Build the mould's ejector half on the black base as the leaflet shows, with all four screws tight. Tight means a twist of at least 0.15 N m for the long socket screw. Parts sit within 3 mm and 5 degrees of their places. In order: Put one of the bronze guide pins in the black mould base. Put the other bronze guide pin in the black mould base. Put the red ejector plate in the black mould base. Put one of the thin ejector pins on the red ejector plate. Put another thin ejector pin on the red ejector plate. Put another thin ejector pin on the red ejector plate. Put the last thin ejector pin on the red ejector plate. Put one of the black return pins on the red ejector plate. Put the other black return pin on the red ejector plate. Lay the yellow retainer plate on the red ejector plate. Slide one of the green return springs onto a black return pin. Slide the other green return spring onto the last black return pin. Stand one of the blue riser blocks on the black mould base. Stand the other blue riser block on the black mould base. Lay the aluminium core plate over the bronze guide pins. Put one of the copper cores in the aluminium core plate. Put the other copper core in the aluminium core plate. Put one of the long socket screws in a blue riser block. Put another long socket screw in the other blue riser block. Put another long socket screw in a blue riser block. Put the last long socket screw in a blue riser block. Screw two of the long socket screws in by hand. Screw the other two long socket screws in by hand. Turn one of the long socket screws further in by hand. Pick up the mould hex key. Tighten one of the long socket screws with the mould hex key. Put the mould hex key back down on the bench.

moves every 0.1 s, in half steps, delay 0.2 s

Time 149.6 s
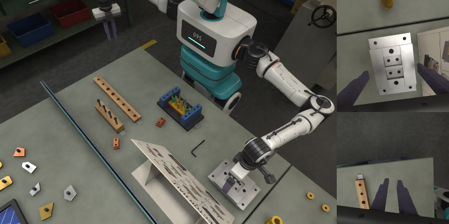C555 R424699512500600500588500547022e453659576 L570727327500600500427500432128e632663369

hold
L501518496
L501536493e498500496
L500542494e497498497
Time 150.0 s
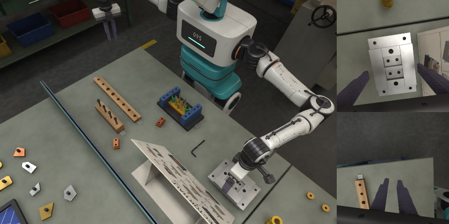C555 R424699512500600500588500547022e453659576 L570728327500600499427500432128e632663369

L500534497
L500520500
hold
hold
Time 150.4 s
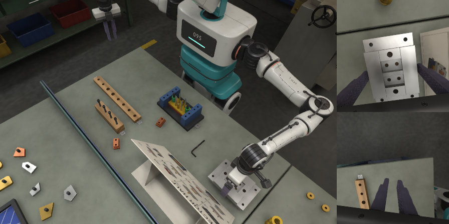C555 R424699512500600500588500547022e453658576 L570736326500600500427500432128e632663368

L500500500500500500460
L500500500500500500460
L500500500500500500460
L500500500500500500460
L500500500500500500490
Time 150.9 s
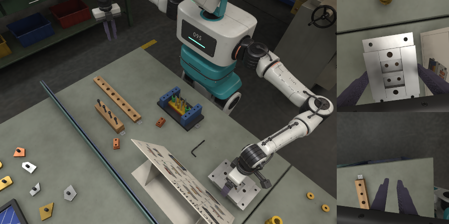C555 R424699512500600500588500547022e453658576 L570736326500600500427500432120e632663368

L500500500500500500490
L500500500500500500490
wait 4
L500480500
L500460500
L497438497
L497424500
L499426501
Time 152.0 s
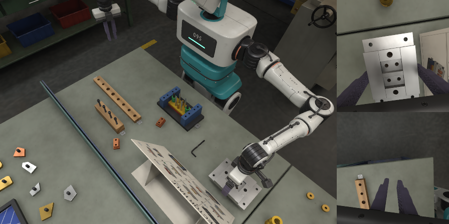C555 R424699511500600500588500547022e453659576 L570730326501600500427500432120e632662368

L499432501
L499436501
L497436500
L495438509
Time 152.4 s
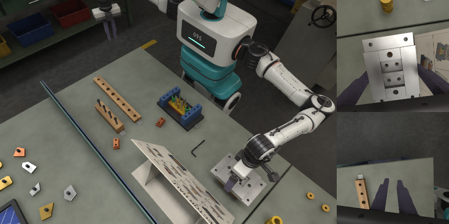C555 R424699511500600500588500547022e453659576 L570716326500600500427500432120e631661368

L487444523
L471460554
L452478583
L441490603
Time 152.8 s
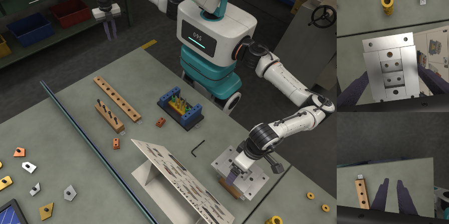C555 R424699511500600500588500547022e453658576 L567706332500600499427500432120e630660367

L437494610e480494493
L436496614
L436496614
L436496614
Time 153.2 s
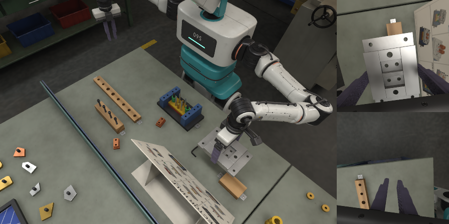C555 R424699511500600500588500547022e452659576 L554706355500600499427499432120e626659365

L436496614
L436498614e413488474
L436498614e404486476
L436496614e387484482
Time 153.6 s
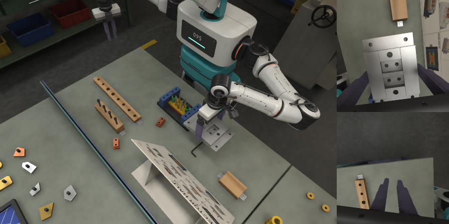C555 R424699511500600500588500547022e452659576 L541706379500600499427500432120e610658359

L436496614e378486490
L436498614e371488500
L436498614e368484513
L439498604e378484523
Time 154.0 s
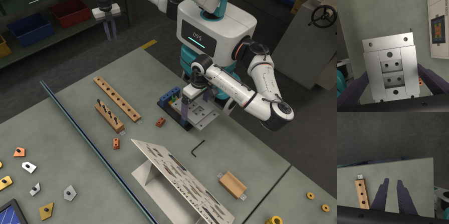C555 R424699511500600500588500547022e452659576 L527707404500600499427500432120e584655358

L448502588e398492527
L468514557e437504519
L486522528e474508509
L495514509e494508500
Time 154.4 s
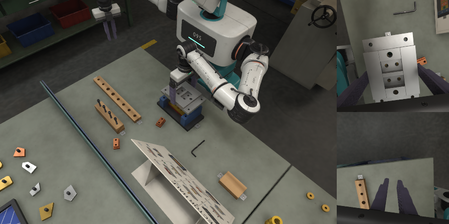C555 R424699512500600500588500547022e453658576 L517709422501600499427500432120e562654363

hold
hold
hold
hold
L499498501
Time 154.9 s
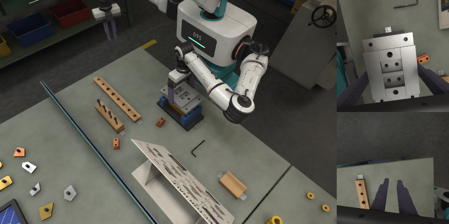C555 R424699512500600500588500547022e453658576 L517712423500600500427500432120e561655363

L499502501
L500504503
L501504501
L500504500
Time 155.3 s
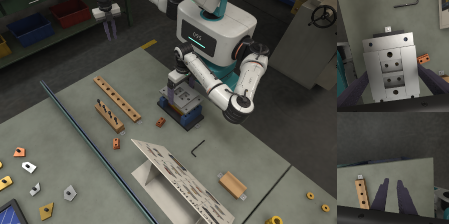C555 R424699512500600500588500547022e453658576 L517714423500600500427500432120e560656364

L500504500
L500504500
L501504501
L500502500
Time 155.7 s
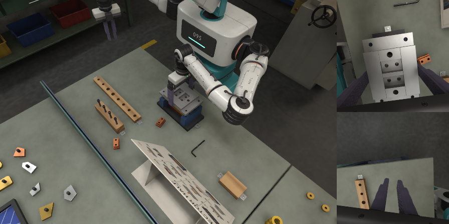C555 R424699512500600500588500547022e453658576 L517716423500600500427500432120e561657363

L500502500
L500504500
L501504501
L501504501
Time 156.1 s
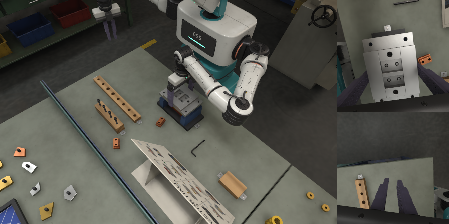C555 R424699512500600500588500547022e453658576 L517718423500600500427500432120e561659363

L500504500
L500504500
L500502500
L500502500
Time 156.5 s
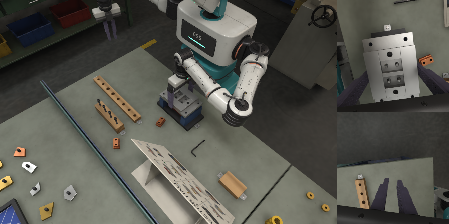C555 R424699512500600500588500547022e453658576 L517721423500600500427500432120e561660363

L499504501
L500504503
L501502501
hold
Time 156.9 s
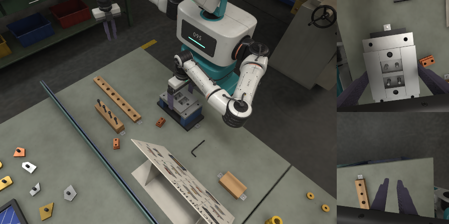C555 R424699511500600500588500547022e453658576 L516723423500600500427500432120e561662363

hold
L500494500
hold
L500500500500500500510
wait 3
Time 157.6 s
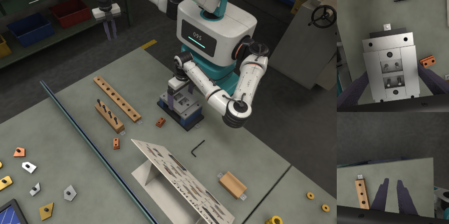C555 R424699512500600500588500547022e453658576 L517724423500600500427500432121e561662363

L501498501
Re500502500 L501476501e501480499
L500450500
L496430496500498500500
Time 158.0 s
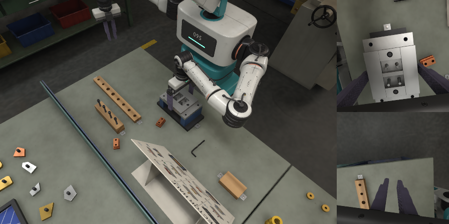C555 R424699512500600500588500547022e453658576 L517722424500600500427500432128e561660363

L485424490501494501460
L454446470503482505460
L421474448503472508460
L401494433503466511460
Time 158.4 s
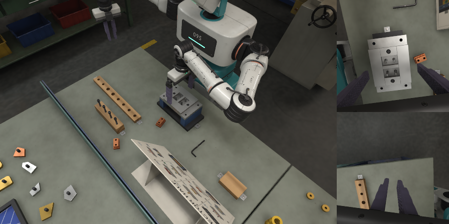C555 R424699512500600500588500547022e453659576 L512707421498600501431499427126e561653363

L394502430504462514460
L392506428504460514474e482500508
L391506427504460514500
L389504426502460515500
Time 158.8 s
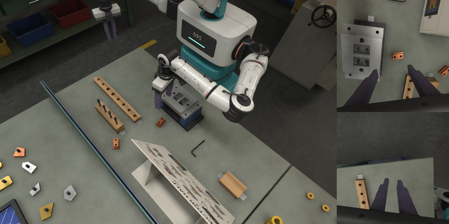C555 R424699512500600500588500547022e453659576 L490707406490599503454498411061e559654365

L392506425502460515500
L392506425502462515500
L392506425502462515500
L389506426502460515500e445500537
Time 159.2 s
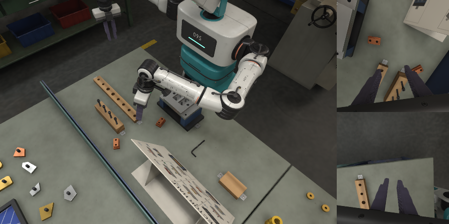C555 R424699512500600500588500547022e453659576 L466708390480598502482498402062e551656369

L395510428501462514500e442498544
L417528442501470511500
L444554461499480510500
L470572479498490506500
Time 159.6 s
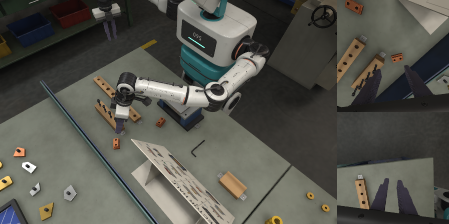C555 R424699512500600500588500547022e453658576 L445711376472596498508500400062e538656378

L490578494
L497566500
L500546500
L500524500
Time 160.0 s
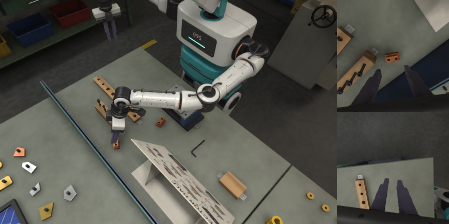C555 R424699512500600500588500547022e453659576 L441726374470595496513500401062e536665380

hold
hold
hold
L499526499501498501500
L497552497501496501500
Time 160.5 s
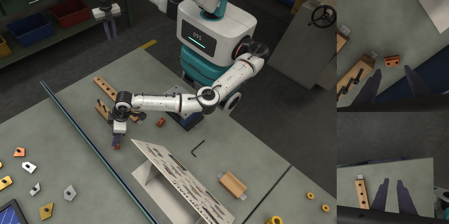C555 R424699512500600500588500547022e453658576 L441729374470595496513500401062e537666380

L497558497
L497544500e499512504
L500524500e496504502
hold
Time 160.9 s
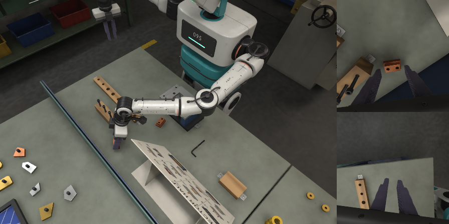C555 R424699512500600500588500547022e453659576 L440738373469595496514501401062e536671381

hold
L500500500500500500460
L500500500500500500460
L500500500500500500460
L500500500500500500460
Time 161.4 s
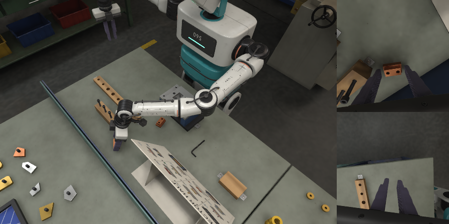C555 R424699512500600500588500547022e453659576 L440740373469595496514500401062e536671381

L500500500500500500460
L500500500500500500490
L500500500500500500490
L500500500500500500490
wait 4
L500474500
L500448500
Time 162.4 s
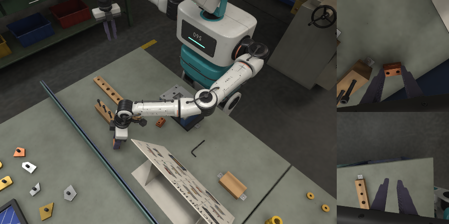C555 R424699512500600500588500547022e453659576 L440740373469595496514500401042e536671381

L500422500
L501412501
L500406500
L501408501
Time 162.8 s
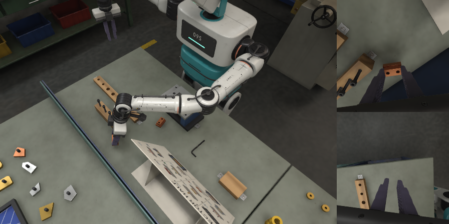C555 R424699512500600500588500547022e453659576 L441726373469595496515500401042e536665380

L512414511500504500500
L525424523500510500500e522462482
L555452541500522500500e551478457
L580482561500532500500e572498443
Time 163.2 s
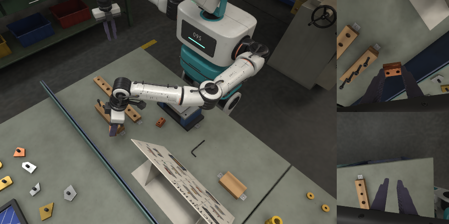C555 R424699512500600500588500547022e453659576 L443707376469595497511500401042e538656378

L595498571501536499500e580510446
L602500581501540499500e571512456
L605498583501542499500e570508463
L608500583503542497500
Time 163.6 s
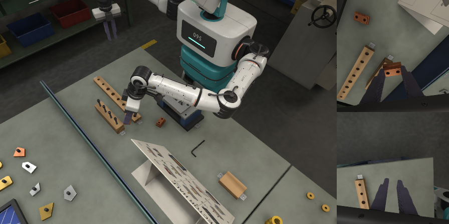C555 R424699512500600500588500547022e452659576 L463705390468595504485499401042e555657366

L608500583503542497500
L607498585501542499500
L608500583501542499500
L607500582501542499500e542502489
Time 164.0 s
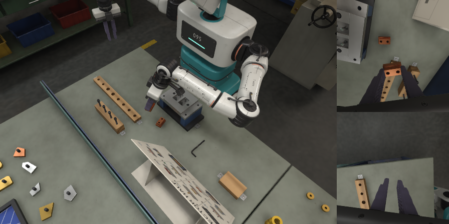C555 R424699512500600500588500547022e452659576 L486705408471595513455499411042e568659361

L601502576503540497500e538498491
L590504570503536497500
L565514550501526499500
L534524528501514499500
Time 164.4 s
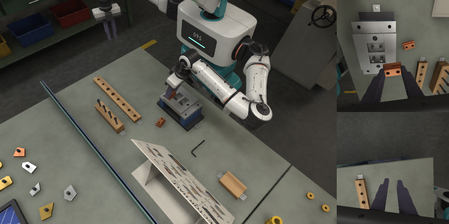C555 R424699512500600500588500547022e452659576 L509705424477595521431499427042e576659359

L512522511
hold
hold
hold
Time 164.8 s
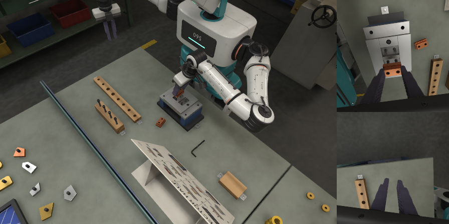C555 R424699512500600500588500547022e452659576 L513709427479595523427500432042e578661358

L499500501
L499502501
L501504501
L501506501
L500506500
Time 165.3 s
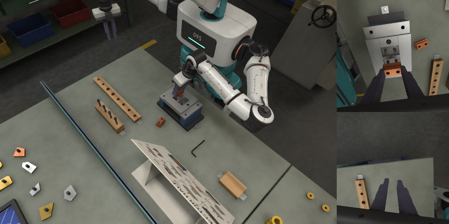C555 R424699512500600500588500547022e452659576 L513709427479595523427500432042e578662358

L500508500
L500508500
L500508500
L500510500
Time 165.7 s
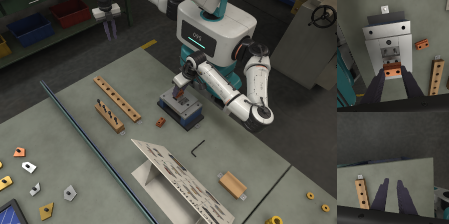C555 R424699512500600500588500547022e452659576 L513711427479595523427500432042e578663358

L500510500
L500510500
L500510500
L500510500
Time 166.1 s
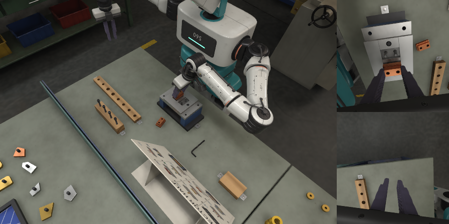C555 R424699512500600500588500547022e452659576 L513714427479595523427500432042e578664358

L501508499
L503508500
L501510501
L500510500
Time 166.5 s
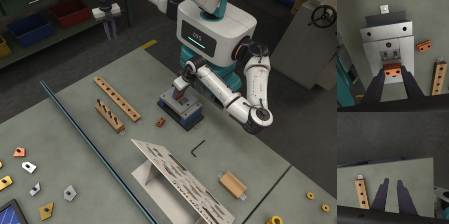C555 R424699512500600500588500547022e452659576 L513716427479595523427500432042e579665358

hold
hold
L500500500500500500511
hold
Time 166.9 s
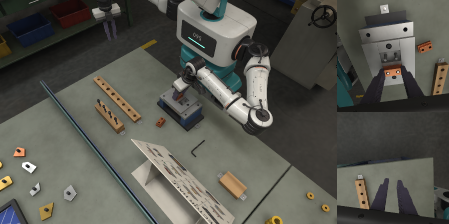C555 R424699512500600500588500547022e452659576 L513717427479595523427500432042e578666358

hold
hold
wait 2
L500494500
L500470500
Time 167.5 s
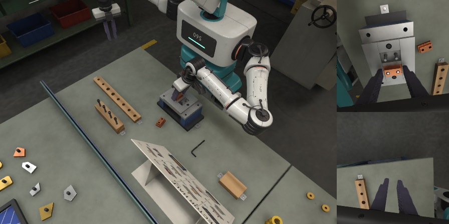C555 R424699512500600500588500547022e452659576 L513717427479595523427500432053e578666358

L494450492497498497509
L476450473492492491500
L453466450488484484500
L435490426483476477500
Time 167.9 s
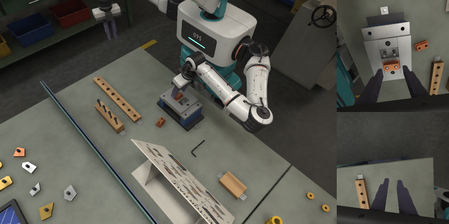C555 R424699512500600500588500547022e452659576 L511709425481596520429500430062e575661359

L427510416479474476500e426468525
L433528425480476477500
L450544442483480483500
L473566468
